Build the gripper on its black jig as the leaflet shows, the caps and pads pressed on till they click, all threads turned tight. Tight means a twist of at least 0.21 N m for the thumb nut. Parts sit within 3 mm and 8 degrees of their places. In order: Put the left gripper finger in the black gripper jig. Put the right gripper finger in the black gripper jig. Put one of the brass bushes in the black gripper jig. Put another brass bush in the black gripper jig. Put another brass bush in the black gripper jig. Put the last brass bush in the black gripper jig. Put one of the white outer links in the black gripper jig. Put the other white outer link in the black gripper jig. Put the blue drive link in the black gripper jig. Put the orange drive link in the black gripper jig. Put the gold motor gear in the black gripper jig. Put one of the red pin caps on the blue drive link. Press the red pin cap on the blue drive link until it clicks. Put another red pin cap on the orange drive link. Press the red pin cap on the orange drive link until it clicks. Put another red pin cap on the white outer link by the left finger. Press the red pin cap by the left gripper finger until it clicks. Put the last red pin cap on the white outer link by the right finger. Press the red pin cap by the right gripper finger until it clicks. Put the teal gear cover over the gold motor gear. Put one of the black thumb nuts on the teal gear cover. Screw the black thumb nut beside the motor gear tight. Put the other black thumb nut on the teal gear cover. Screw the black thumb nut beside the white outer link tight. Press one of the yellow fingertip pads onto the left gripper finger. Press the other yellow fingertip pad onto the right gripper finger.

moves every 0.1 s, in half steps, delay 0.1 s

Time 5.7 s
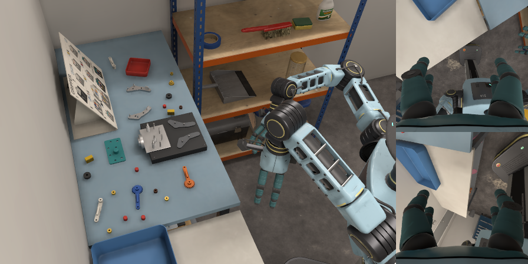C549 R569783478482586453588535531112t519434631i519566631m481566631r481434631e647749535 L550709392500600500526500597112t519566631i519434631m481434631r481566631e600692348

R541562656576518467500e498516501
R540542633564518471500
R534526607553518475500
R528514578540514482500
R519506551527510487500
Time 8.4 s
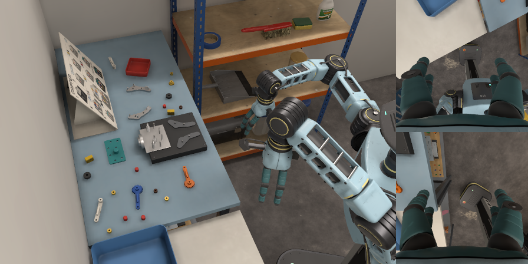C549 R564793514500600500592500539112t519434631i519566631m481566631r481434631e630751551 L552709395500600500513500599112t519566631i519434631m481434631r481566631e607692358

B516449558
B518444562
B519441566
B520439568
B521438570
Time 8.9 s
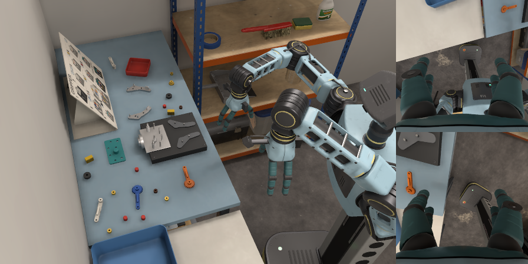C549 R538793520500600500581500559112t519434631i519566631m481566631r481434631e594751571 L554709402500600500489500599112t519566631i519434631m481434631r481566631e616692378

B521437570
B520437570
B520438569
B520441566
B518444562
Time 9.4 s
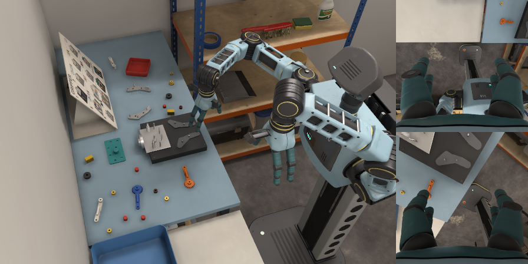C549 R509793520500600500563500578112t519434631i519566631m481566631r481434631e550751583 L554709410500600500465500594112t519566631i519434631m481434631r481566631e620692402

B516448558
B515453553
B513459546
B511464539
B508471532
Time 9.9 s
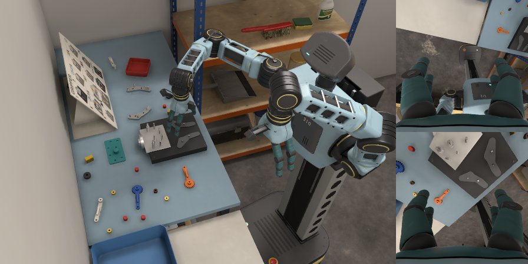C549 R488793515500600500547500588112t519434631i519566631m481566631r481434631e517751584 L553709415500600500448500585112t519566631i519434631m481434631r481566631e620692420

B506478524
B504486516
B502493507
hold
hold
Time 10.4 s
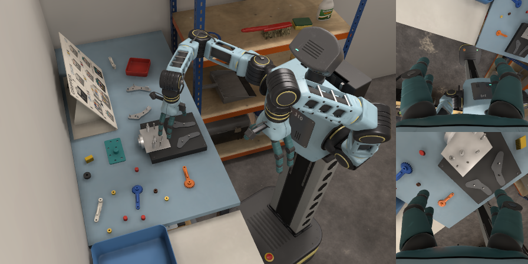C549 R483793513500600500543500590112t519434631i519566631m481566631r481434631e508751584 L552709416500600500444500583112t519566631i519434631m481434631r481566631e619692425

hold
hold
hold
hold
hold
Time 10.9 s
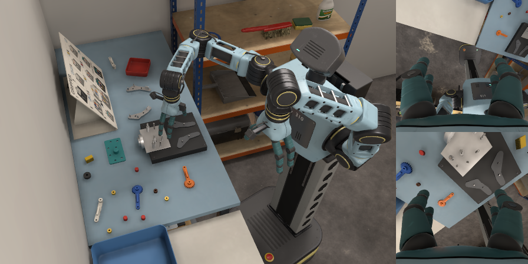C549 R483793513500600500543500590112t519434631i519566631m481566631r481434631e508751584 L552709417500600500444500583112t519566631i519434631m481434631r481566631e619692425

hold
R500500509t500502501i500497501m500497501r500503501
R495504524t500507502i500489503m500489503r500511503
R486512549500498500500t500505500i500495500m500495500r500505500
R477520574500496500500t500508499i500492499m500492499r500508499
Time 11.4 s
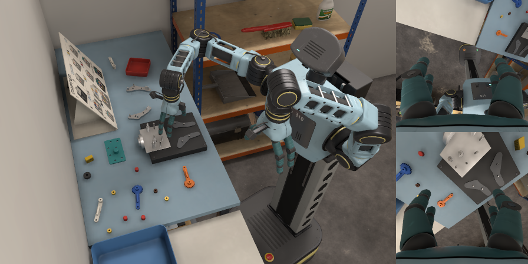C549 R482794516500600500543500590104t519439632i519559633m481559633r481441633e509752586 L552709416500600500444500583112t519566631i519434631m481434631r481566631e619692425

R468526603500494500500t500504501i500492502m500492502r500508502
R460532625500494500500t500516502i500475502m500475502r500526502
R452536641501494502500t500508499i500494499m500494499r500506499
R449540647501494502500t500500499i500499499m500499499r500501499
R451542651503494501500t500512499i500482497m500482497r500518497
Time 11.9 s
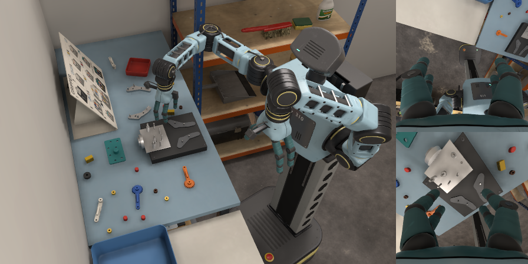C549 R473800540501600499539501592079t519451632i519546633m481546633r481454633e521754599 L552709417500600500444500583112t519566631i519434631m481434631r481566631e619692425

R451542651503494501500t500507499i500497498m500497498r500503498
R451542651503494501500t500507499i500495498m500495498r500505498
R449542652501492502500t500510499i500496499m500496499r500504499
R449544652t500511499i500493499m500493499r500504499
R449544652502494503500t500512500i500490500m500490500r500510500e513504511
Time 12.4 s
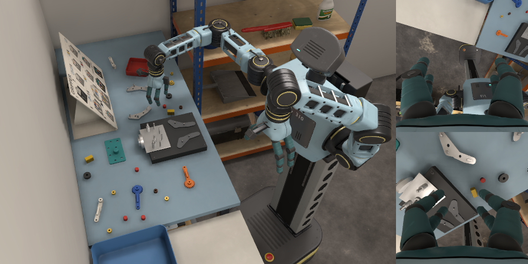C549 R462809570501600499535501594052t519466631i519535631m481535631r481465631e530753606 L552709417500600500444500583112t519566631i519434631m481434631r481566631e619692425

R451546651502494503500t500505499i500491499m500491499r500510499e501506502
R450546649502492503500t500514497i500477494m500477494r500524494e488506495
R451548646t500504500i500495500m500495500r500505500e475506484
R452550644502494503500t500509498i500488497m500488497r500512497
R459550628504494503500t500497501i500506502m500506502r500494502
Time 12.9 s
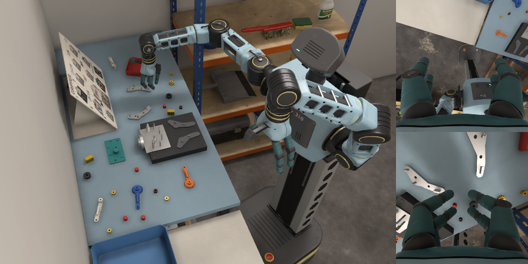C549 R452819599501600499531501595024t519479630i519519629m481519629r481481629e528755605 L552709417500600500444500583112t519566631i519434631m481434631r481566631e618692425

R463546607t500497501
R476538575504496503500i500507502m500507502r500493502
R483530548
R491518525
hold
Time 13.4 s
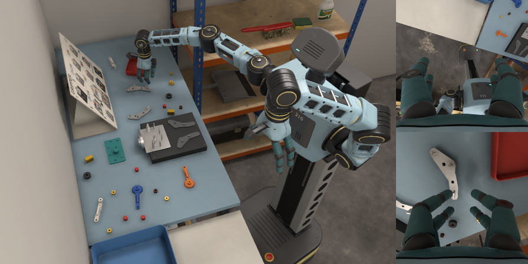C549 R446827615501600500528500596032t519476631i519524631m481524631r481476631e520757598 L552709416500600500444500583112t519566631i519434631m481434631r481566631e619692425

hold
hold
hold
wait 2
R494496473500498500500
R485496453500494500500
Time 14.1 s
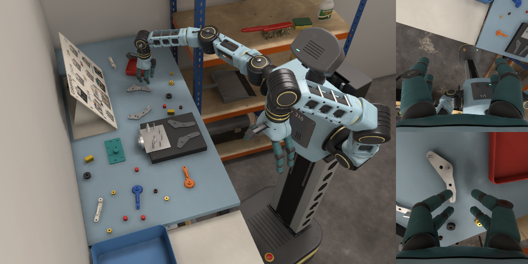C549 R446828615500600500528500596032t519476631i519524631m481524631r481476631e519757598 L552709417500600500444500583112t519566631i519434631m481434631r481566631e619692425

R485496453
hold
hold
hold
hold
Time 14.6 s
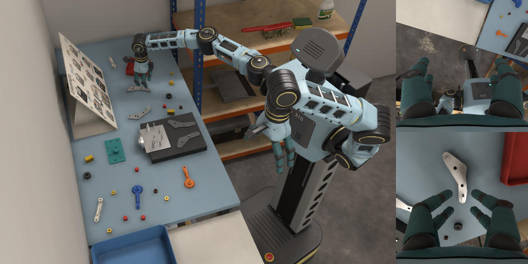C549 R443828609500600500525500597032t519476631i519524631m481524631r481476631e518758597 L552709416500600500444500583112t519566631i519434631m481434631r481566631e619692425

hold
hold
R503504498
R504510500498500501500
R504522500
R505532502
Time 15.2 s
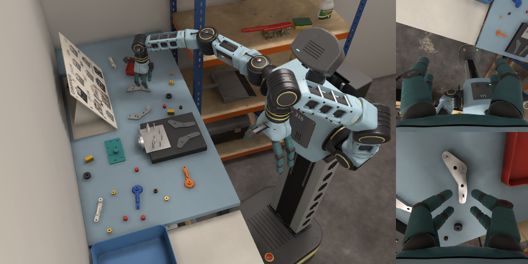C549 R444829609500600500525500597032t519476631i519524631m481524631r481476631e518758597 L552709416500600500444500583112t519566631i519434631m481434631r481566631e619692425

R504538500
R503540498
R502538499
R503532501t500504500i500495500m500495500r500505500
R504524500
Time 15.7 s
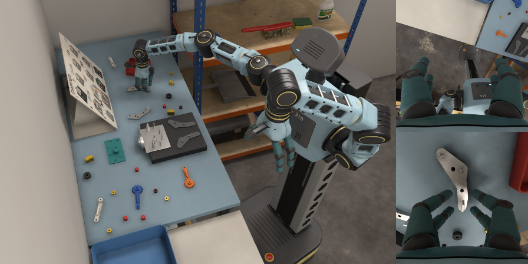C549 R444837609500600499525501597030t519477631i519523631m481523631r481477631e516760595 L552709416500600500444500583112t519566631i519434631m481434631r481566631e619692425

R503514498t500504500
Rt500504500i500495500m500495500r500505500
R502502499t500504500r500505500
Rt500504500i500496500m500496500
Rt500504500i500495500m500496500r500505500
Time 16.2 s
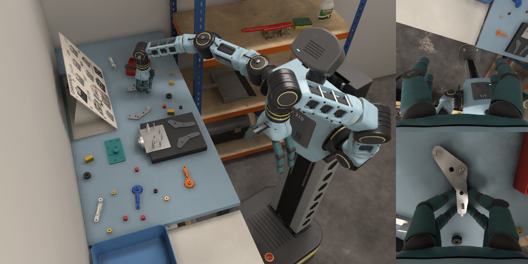C549 R444839609500600500526500597018t519483631i519517631m481517631r481484631e516761594 L553709416500600500444500583112t519566631i519434631m481434631r481566631e618692425

Rt500499500i500501500m500496500r500500501
R502502499t500504499i500494498m500494498r500506498
Rt500513495i500480492m500481492r500519492
Rt500521490i500469484m500470484r500530483
Rt500521489i500467481m500468481r500532480
Rr500531481
hold
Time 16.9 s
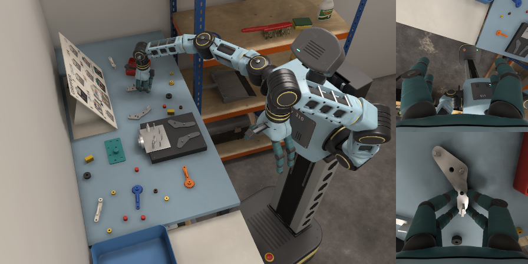C549 R444839609500600500526500597013t519486630i519515630m481515630r481487630e516761594 L552709416500600500444500583112t519566631i519434631m481434631r481566631e618692425

hold
R502494499
R503486496500500500500
R507472492
R519458480501496502500
R545450450501488502500
R572448416500478500500
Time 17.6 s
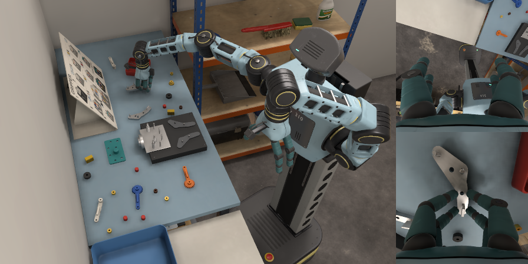C549 R445835608500600500524500597013t519486630i519515631m481515630r481487630e520758599 L552709417500600500444500583112t519566631i519434631m481434631r481566631e619692425

R592452389500472500500
R604460374500468500500
R607466367499466498500
R611472365499466498500e552484528
R611476365499464498500e541492521
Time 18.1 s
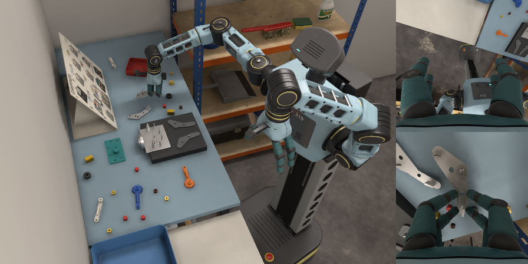C549 R463827586499600501505499600013t519486630i519515631m481515630r481487630e535752609 L552709416500600500444500583112t519566631i519434631m481434631r481566631e618692425

R611480365497464499500
R612482364496464497500
R612484364496466497500
R611488365498466497500
R607492367499466498500
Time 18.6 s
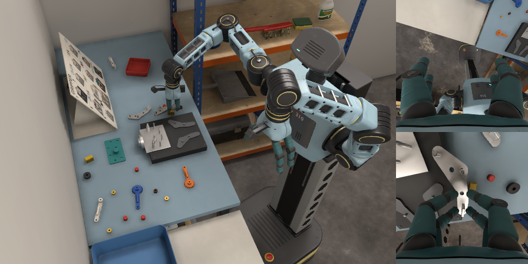C549 R484824559498600501481499598013t519486630i519515631m481515630r481487630e538751610 L552709417500600500444500583112t519566631i519434631m481434631r481566631e618692425

R599498381499468498500
R587504397499474498500
R565508423499480498500
R544510448499486498500
R526508472
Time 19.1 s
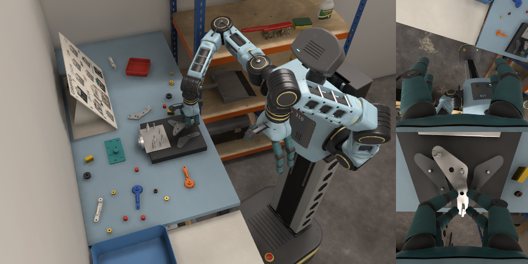C549 R501824538498600501463499593013t519486630i519515631m481515630r481487630e530753606 L552709416500600500444500583112t519566631i519434631m481434631r481566631e618692425

hold
hold
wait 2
R502498499498500501500
hold
hold
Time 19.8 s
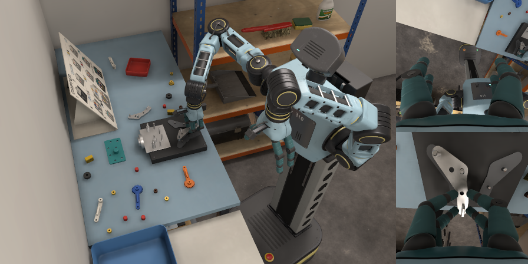C549 R503825536499600500461500592013t519486630i519515631m481515630r481487630e530753606 L552709416500600500444500583112t519566631i519434631m481434631r481566631e618692425

hold
R504500495
R504500491500498500500
R502502483500496500500
R502504478500494500500
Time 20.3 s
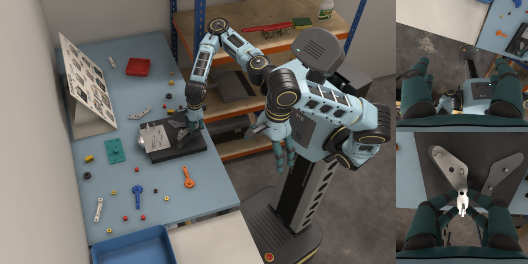C549 R503825535499600500460500592013t519486630i519515631m481515630r481487630e529754605 L552709417500600500444500583112t519566631i519434631m481434631r481566631e618692425

R502504478500494500500
R502502483
R503500489t500519491
hold
hold
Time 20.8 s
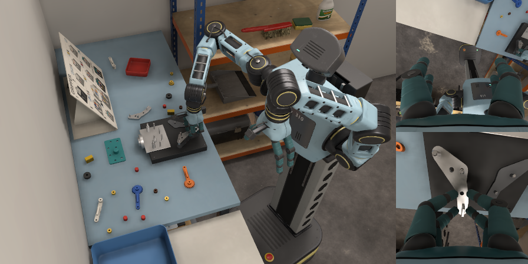C549 R503826532499600500458500591013t519486630i519515631m481515630r481487630e526755603 L552709416500600500444500583112t519566631i519434631m481434631r481566631e618692425

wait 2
R502502499500498500500
R502504499
R503508501
R503510501
R503510501
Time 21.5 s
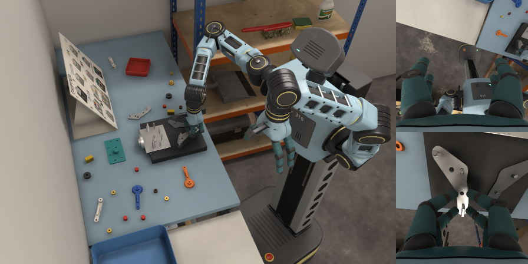C549 R503827532500600500457500590013t519486630i519515631m481515630r481487630e525755603 L552709416500600500444500583112t519566631i519434631m481434631r481566631e618692425

R502510499
R502510499
R502510499
R502510499
R502508499
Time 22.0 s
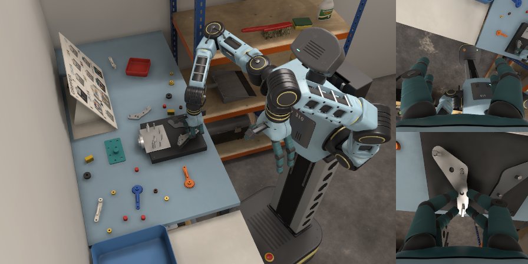C549 R503829532499600500457500590013t519486630i519515631m481515630r481487630e525755603 L552709417500600500444500583112t519566631i519434631m481434631r481566631e618692425

hold
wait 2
Rt500510496i500482492m500483492r500517492
Rt500499500i500500501m500500501r500499500
Rt500498500i500502500m500502500r500498500
Rt500496500i500504500m500504500r500496500
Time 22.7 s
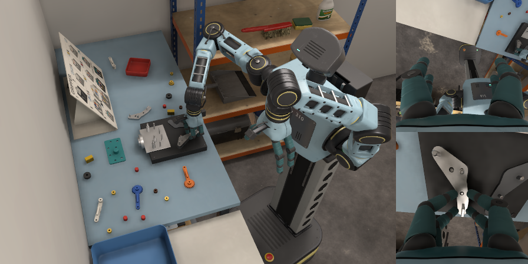C549 R503830532499600500457500590016t519484630i519517631m481516631r481485631e525756602 L552709416500600500444500583112t519566631i519434631m481434631r481566631e618692425

Ri500504499m500504499
Rr500497500
Rt500498500i500502500m500502500r500497500
R504498500t500498500m500502500r500497500
Rt500498501m500502501
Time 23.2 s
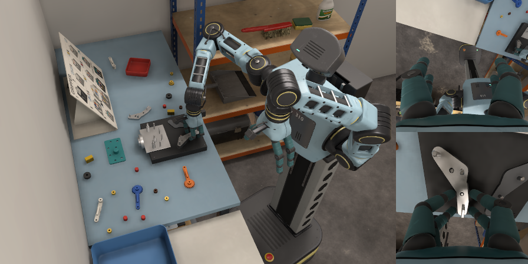C549 R503830531499600500457500590025t519480630i519521631m481520630r481480631e525756602 L552709416500600500444500583112t519566631i519434631m481434631r481566631e618692425

Rt500498501
Rr500499501
Ri500501500
Rr500499500
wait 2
R503494501
R503486501
R499468503
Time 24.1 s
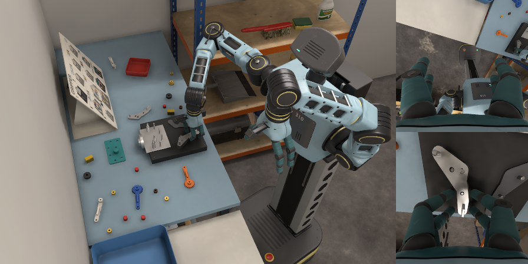C549 R503830532499600500457500590027t519478631i519522631m481522631r481478631e525755603 L552709416500600500444500583112t519566631i519434631m481434631r481566631e618692425

R492452507500498500500t500499500
R470428524500492500500
R445414544502486499500t500499500i500501500m500501500r500499500
R414418568502478499500t500499500e527490519
R392432585502474499500t500499500i500501500m500502500r500498500e520498516
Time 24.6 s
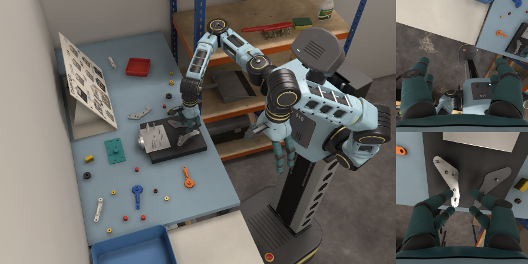C549 R495817537499600500451500587029t519477631i519523631m481523631r481477631e529753606 L552709416500600500444500583112t519566631i519434631m481434631r481566631e618692425

R377454596500470500500i500501500r500499500
R370472600500468500500t500499500i500502500r500499500
R369492602500466500500i500501500
R368506603501466502500
R371528601503468501500
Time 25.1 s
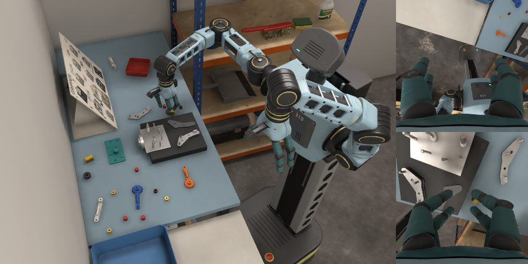C549 R469812556501600499434502575032t519476631i519524631m481524631r481476631e529753605 L552709417500600500444500583112t519566631i519434631m481434631r481566631e618692425

R378544598504470503500
R399564581502474503500
R425572562502480503500
R453566540
R476552523
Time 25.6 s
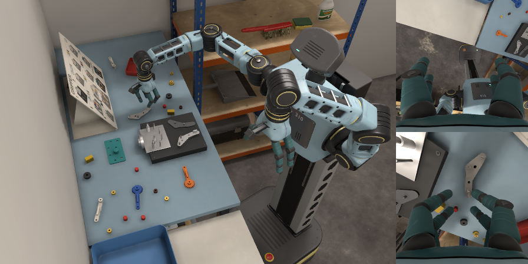C549 R450823572502600499422502563032t519476631i519524631m481524631r481476631e520756599 L552709417500600500444500583112t519566631i519434631m481434631r481566631e619692425

R490532510502496503500
R498516505502498503500
R501506502
hold
hold
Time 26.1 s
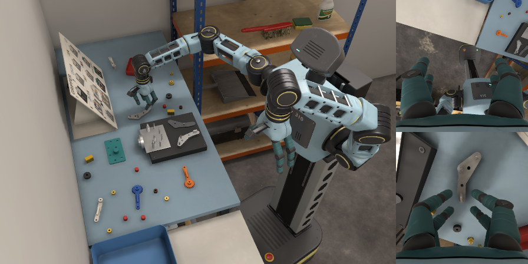C549 R448827573500600500421500562032t519476631i519524631m481524631r481476631e519757598 L552709416500600500444500583112t519566631i519434631m481434631r481566631e619692425

hold
R503502501
R504508500
R504518500
R504526500
R503532501
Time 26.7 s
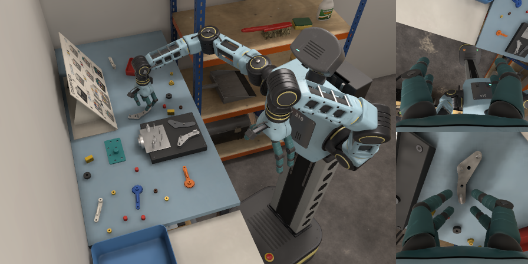C549 R448830573500600500421500562032t519476631i519524631m481524631r481476631e519758598 L552709416500600500444500583112t519566631i519434631m481434631r481566631e618692425

R503536501
R503536501
R503534501
R503528501
R503524501t500505500i500495500m500495500r500505500
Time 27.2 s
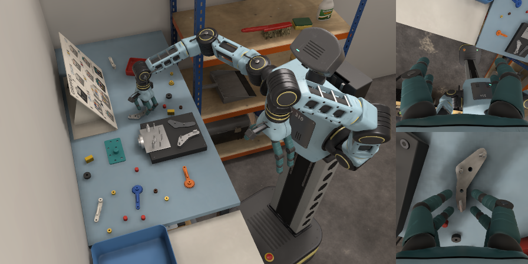C549 R448837573500600500421500562032t519476631i519524631m481524631r481476631e518759596 L552709416500600500444500583112t519566631i519434631m481434631r481566631e618692425

R502516499
R502510499t500505500m500495500
Rt500505500i500496500m500495500r500505500
Rt500505500i500496500m500495500
Rt500505500i500496500m500495500r500504500
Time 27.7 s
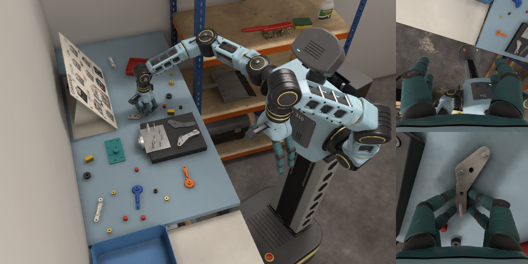C549 R448839573500600500421500562019t519483631i519518631m481518631r481483631e517760596 L553709416500600500444500583112t519566631i519434631m481434631r481566631e618692425

Rt500503500i500496500m500495500r500504500
Rt500500499i500501500m500499500r500505500
Rt500505498i500494498m500493498r500506498
Rt500514495i500481492m500480492r500518492
Rt500521490i500469484m500469483r500529484
Rt500523489i500467481m500466480r500532481
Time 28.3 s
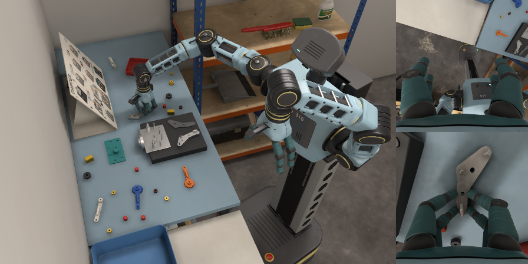C549 R448839573500600500421500562013t519486630i519516631m481515631r481487630e517760596 L552709416500600500444500583112t519566631i519434631m481434631r481566631e618692425

Rt500522489r500531481
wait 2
R503496498
R505488497
R513470495500502500500
R527452487500508500500
R564440467500524500500
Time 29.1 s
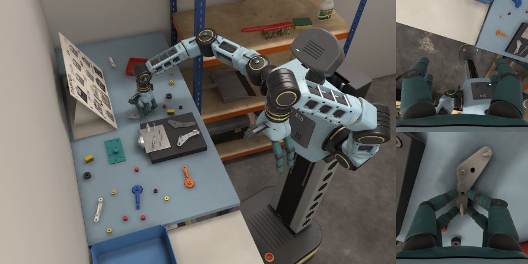C549 R449837573500600500422500562013t519486630i519515631m481515631r481487630e519759598 L552709417500600500444500583112t519566631i519434631m481434631r481566631e618692425

R602438445498540501500
R633446431497554499500
R649456422499560498500e567474547
R656466418499562498500e561482539
R656474418499562498500e553488530
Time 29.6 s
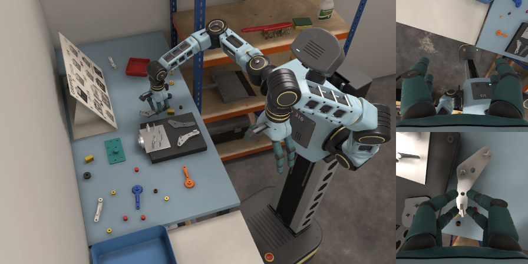C549 R470827562499600500443499582013t519486630i519515631m481515631r481487630e531753607 L552709416500600500444500583112t519566631i519434631m481434631r481566631e618693425

R644486425498558497500
R626496435498550497500
R595506452498538497500
R566512466498524497500
R536510482499514498500
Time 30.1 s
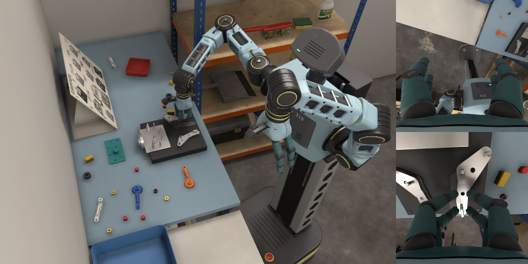C549 R495825549499600500475499597013t519486630i519515631m481515631r481487630e537751610 L552709416500600500444500583112t519566631i519434631m481434631r481566631e618692425

hold
hold
Rt500521490i500467480
hold
R503498498
hold
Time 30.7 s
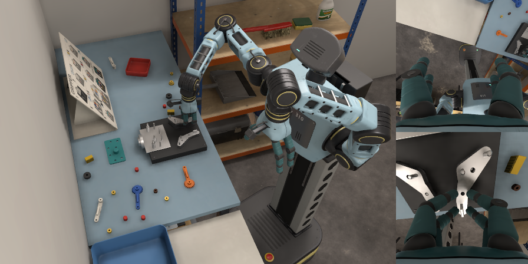C549 R498826547500600500479500598013t519486630i519515631m481515631r481487630e537751610 L552709416500600500444500583112t519566631i519434631m481434631r481566631e618692425

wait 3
R503502501
R503504501
R502508499
R502510499
R502512499
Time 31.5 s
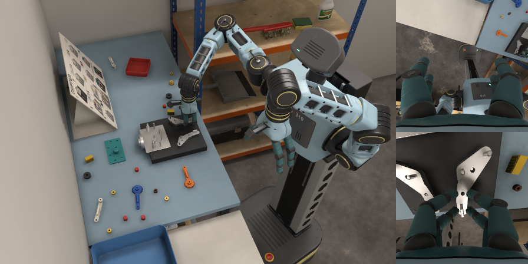C549 R497828547500600500479500598013t519486630i519515631m481515631r481487630e536751610 L552709417500600500444500583112t519566631i519434631m481434631r481566631e618692425

R502512499
R503512498
R504512500
hold
hold
